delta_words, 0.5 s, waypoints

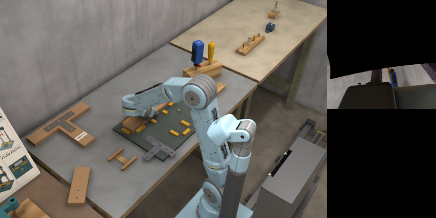R -24 1089 1206, 45 70 55, -78 0 63, 68. Base. Camera 1107, 1 66 75, 100 -1 0

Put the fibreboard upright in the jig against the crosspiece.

R left 15 up 23 near 20 cw 2 tipleft 2
